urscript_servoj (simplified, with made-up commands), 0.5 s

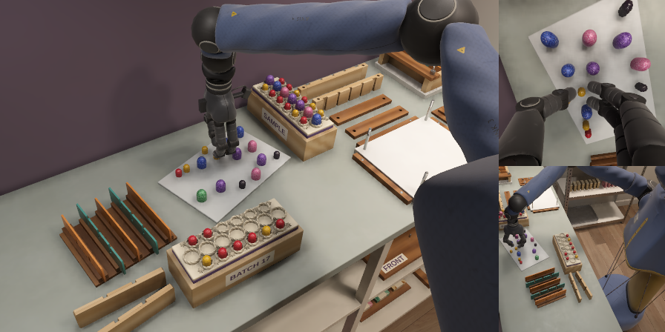R joints 110 1 -119 70 -70 28 -36, 891 109 53, 0 0 -100, -97 -26 0, 18, tips 0 -21 176, 15 19 178, -15 20 178. Torso joints 593. Camera -24 235 866, 70 -16 -69, -18 -98 4
servoj([1.9201, 0.0141, -2.0695, 1.2185, -1.2247, 0.4889, -0.6275])
rq_move(225)
set_thumb([0.000, -0.021, 0.176])
set_index([0.015, 0.019, 0.178])
set_middle([-0.015, 0.020, 0.178])
set_torso([0.593])

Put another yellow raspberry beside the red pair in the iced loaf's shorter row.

servoj([1.8993, 0.0146, -2.0719, 1.2213, -1.2112, 0.4684, -0.6207])
set_thumb([0.000, -0.022, 0.176])
set_index([0.015, 0.019, 0.177])
